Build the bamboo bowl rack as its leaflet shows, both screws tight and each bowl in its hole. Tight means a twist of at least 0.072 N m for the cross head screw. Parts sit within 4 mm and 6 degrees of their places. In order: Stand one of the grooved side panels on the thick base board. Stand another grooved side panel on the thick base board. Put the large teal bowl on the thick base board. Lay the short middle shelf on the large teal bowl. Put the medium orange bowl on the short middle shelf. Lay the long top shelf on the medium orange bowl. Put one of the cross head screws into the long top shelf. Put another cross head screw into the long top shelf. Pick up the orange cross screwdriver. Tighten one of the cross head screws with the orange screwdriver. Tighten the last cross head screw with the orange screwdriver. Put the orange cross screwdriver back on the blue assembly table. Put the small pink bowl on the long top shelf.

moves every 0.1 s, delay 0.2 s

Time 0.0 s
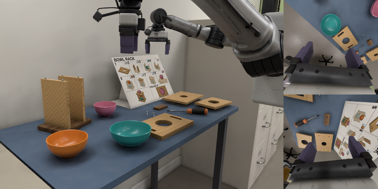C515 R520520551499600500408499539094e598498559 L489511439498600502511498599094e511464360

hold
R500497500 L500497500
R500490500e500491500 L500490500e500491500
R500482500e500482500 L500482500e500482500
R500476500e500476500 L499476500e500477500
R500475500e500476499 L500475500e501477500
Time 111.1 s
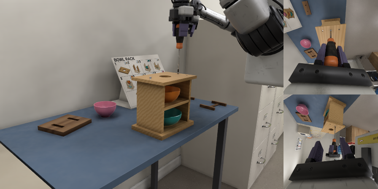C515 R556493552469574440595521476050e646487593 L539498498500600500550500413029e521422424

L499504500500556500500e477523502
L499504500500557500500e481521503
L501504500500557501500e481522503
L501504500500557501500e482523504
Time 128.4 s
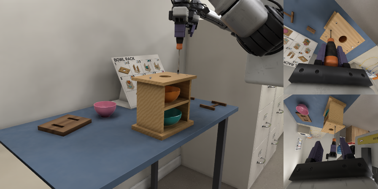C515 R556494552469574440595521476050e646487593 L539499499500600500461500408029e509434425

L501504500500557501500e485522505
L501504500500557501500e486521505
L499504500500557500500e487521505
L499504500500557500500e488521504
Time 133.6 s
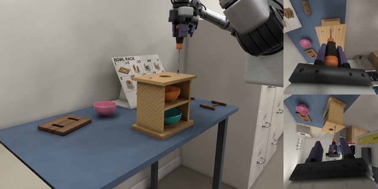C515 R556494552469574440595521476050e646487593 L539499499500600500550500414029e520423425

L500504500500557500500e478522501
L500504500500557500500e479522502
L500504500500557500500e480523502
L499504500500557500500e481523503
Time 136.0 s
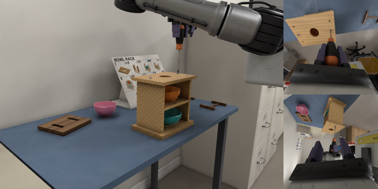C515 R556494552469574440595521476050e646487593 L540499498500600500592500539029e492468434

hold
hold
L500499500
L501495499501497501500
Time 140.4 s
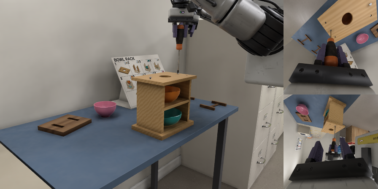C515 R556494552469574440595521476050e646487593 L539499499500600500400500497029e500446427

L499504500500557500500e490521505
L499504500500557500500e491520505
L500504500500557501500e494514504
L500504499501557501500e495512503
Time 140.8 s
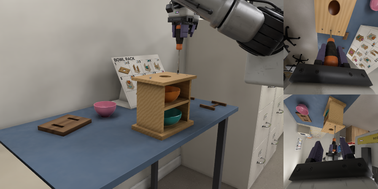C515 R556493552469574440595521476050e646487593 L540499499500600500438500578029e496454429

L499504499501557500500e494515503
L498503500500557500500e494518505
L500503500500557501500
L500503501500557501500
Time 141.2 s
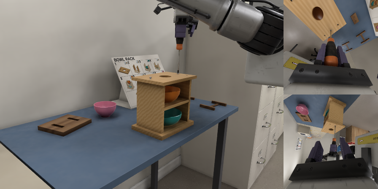C515 R556494552469574440595521476050e646487593 L540499498500600500515500599029e494459431

L499504501500558500500e495518505
L499504501500554500500e496515503
L499504499501534500500
hold
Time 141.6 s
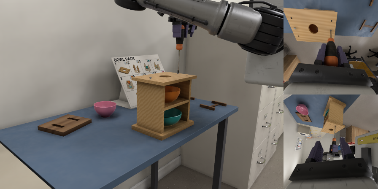C515 R556494552469574440595521476050e646487593 L540499499500600499583500555029e492466434

hold
L501504501500502501500
hold
hold
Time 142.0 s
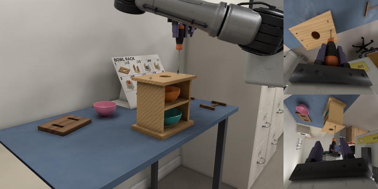C515 R556494552469574440595521476050e646487593 L539499498500600500596500529029e491469434

L500499500
L499495499501498500500
L499494500501481500500
L499495501500462500500
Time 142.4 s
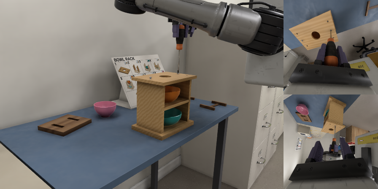C515 R556494552469574440595521476050e646487593 L540499498499600499596501528029e492468435

L500499500500452500500e503484494
L500500500500450500500
L500500501500451500500
L500500501500451500500e505485495
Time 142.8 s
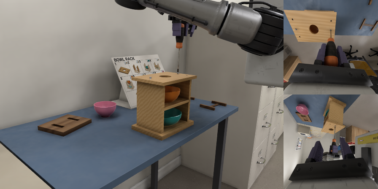C515 R556493552469574440595521476050e646487593 L540498498500600500573500569029e493464433

L500499499501451500500
L500499498501450500500e506483493
L500500500500451500500
L500501501500454500500e507484496
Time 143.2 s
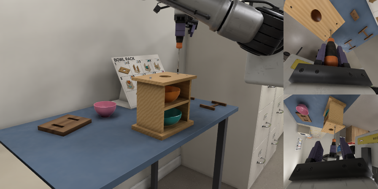C515 R556494552469574440595521476050e646487593 L540498499500600500517500598029e494458431

L500504501500471500500
L500507500500493500500
L500507499500519500500
L498504500500539500500
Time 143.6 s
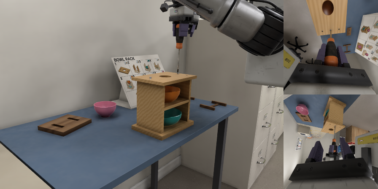C515 R556494552469574440595521476050e646487593 L540498499499600500450499586029e497452429

L499504500500548500500e493516504
L500504501500550501500e495514505
L500504499501551501500e495516505
L500504499501551501500e494517504
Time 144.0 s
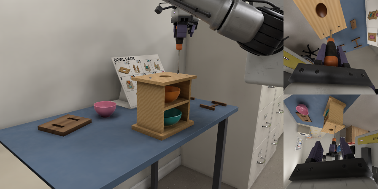C515 R556494552469574440595521476050e646487593 L539499498501600500492500600029e495457430

L499504501500551500500e495516505
L499504501500551500500e496517506
L499504499501551500500e496517505
L500504499501548501500e496515504
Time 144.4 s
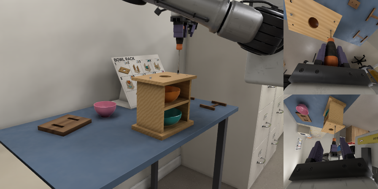C515 R556494552469574440595521476050e646487593 L540499498500600500560500580029e493463432

L500504501500532501500
hold
hold
hold
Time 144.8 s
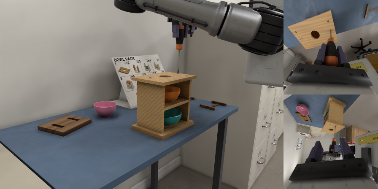C515 R556494552469574440595521476050e646487593 L539499498500600500595500531029e492468434

R505498506 L500499499501499501500
R512494513 L500495499501494501500
R521489522 L496489498500485500500
R527486529 L495486495500475500500
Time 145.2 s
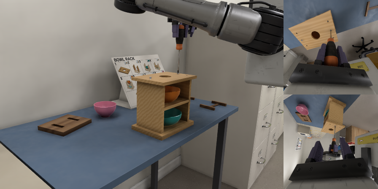C515 R556494553469574440595521477050e647487593 L539499498500600499595500530029e492468434

R527487530 L493490493500464500500e501484485
R523489525 L491494490500456500500e501484482
R515493516 L490496489500451500500e501485480
R507497508 L489497489500449500500e501486479
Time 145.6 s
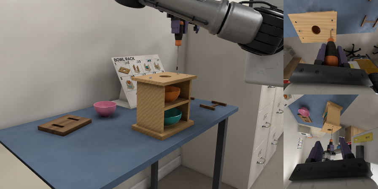C515 R567488564469574440595521476050e656487592 L538495496500600500579500562029e492463430

R502499503 L489498488500449500500e502487480
L489498488500449500500e502487480
L490498488500449500500e503487481
L490498489500449500500e504487481
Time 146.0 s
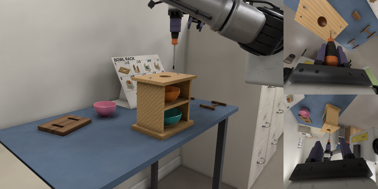C515 R571486569469574440595521476050e659487592 L533494492500600500516500599029e492457421

L490498489500449500500e504488481
L490498489500449500500e505488481
L489498488500449500500e506488481
L490498488500449500500e506488482
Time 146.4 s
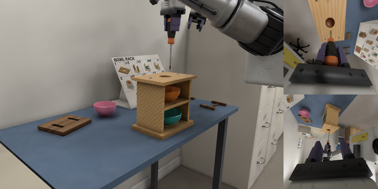C515 R571486569469574440595521476050e659487592 L529493487500600500444500583029e494452413

L490497489500448500500e506488483
L490498489500448500500e507489483
L489498489500449500500e508489483
L489498489500449500500e508489483
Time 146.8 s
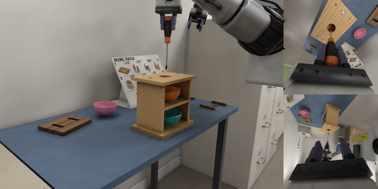C515 R571486569469574440595521476050e659487592 L524492482500600500402500520029e496447405

L489498489500449500500e508489483
L490498488500449500500e509490484
L490498489500449500500e510490485
L490498489500449500500e510490485
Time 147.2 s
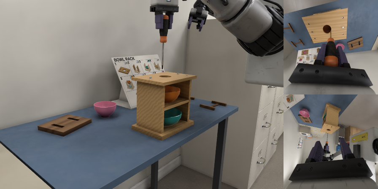C515 R571486569469574440595521476050e659487592 L520492478500600500410500455029e500442398

L489498489500449500500e510489486
L489498489500448500500e511489486
L489498488500448500500e506496487
L490498488500449500500e502501487
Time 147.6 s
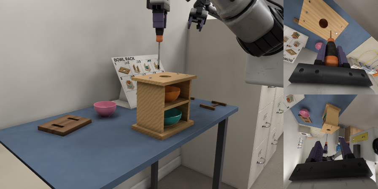C515 R571486569469574440595521476050e659487592 L516491473500600500466500406029e504438391

L490499489500452500500e498506488
L491500491500456500500e499506490
L493503493500466500500
L495504495500477500500
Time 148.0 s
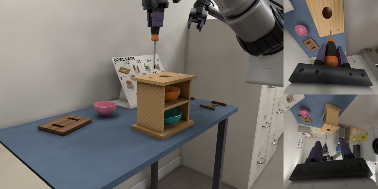C515 R571486569469574440595521476050e659487592 L511490467500600500548500412029e505438386

L497505497500488500500
L499505499500495500500
hold
hold
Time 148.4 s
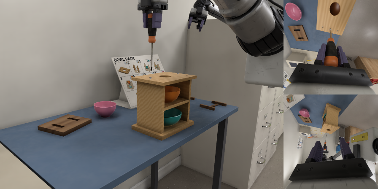C515 R571486569469574440595521476050e659487592 L508492465500600500576500436029e505438383

hold
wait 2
L499506500
L498512500
L498512499
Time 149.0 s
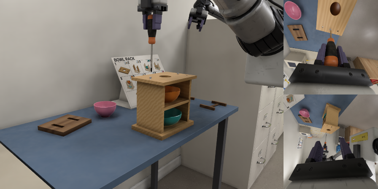C515 R571486569469574440595521476050e659487592 L508493465500600500577500437029e505439383

L499509499
L500508500
L500507501500503500500
L500505501499522500500e495505501
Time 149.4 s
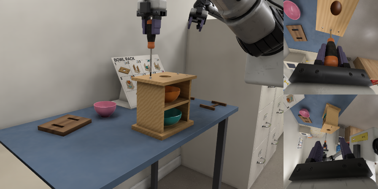C515 R571486569469574440595521476050e659487592 L508497465500600500577500436029e504440383

L500506500500543500500e491512500
L500506500500554500500e490515499
L500506500500556500500e490515499
L501506500500556501500e490516500
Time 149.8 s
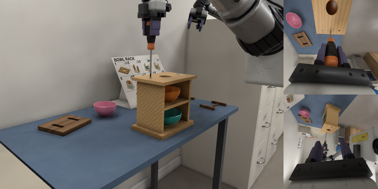C515 R571486569469574440595521476050e659487592 L508498465500600500562500421029e502443384

L501506500500556501500e490516500
R501500500 L499506500500556500500e491515500
L500505500500556500500e491514500
L500505500500556500500e492514501
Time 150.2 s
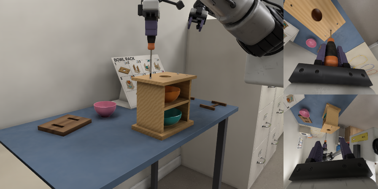C515 R571486569469574440595521476050e659487592 L508498465500600500475500403029e498448384

L501505500500556501500e493513501
L501505500500556501500e493513501
L501505500500556501500e493513501
L499505500500556500500e494512501
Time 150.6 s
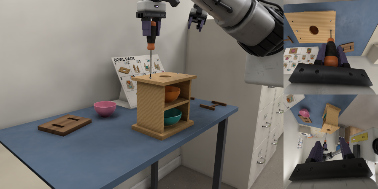C515 R571486569469574440595521476050e659487592 L508498465500600500412500452029e495454384

L499505500500556500500e494512501
L501505500500556501500e494512501
L501505500500555501500e494512501
L499505500500556500500e495512501
